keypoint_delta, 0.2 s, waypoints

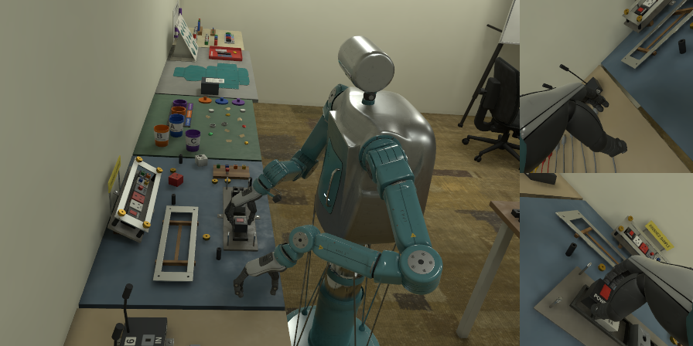R 20 950 1337, 0 100 0, -100 0 -8, 39, tips 15 19 124, 21 73 125, 4 73 125. L 75 901 949, 0 100 0, 100 0 7, 73, tips 15 -3 124, 21 -91 126, 4 -91 125. Base. Camera 1023, 4 49 87, 100 -9 0

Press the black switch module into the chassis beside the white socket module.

R501513501485501498514501499t503533490i499478494m500487496 L500500500t500500500i500500500m500500500 B500500500
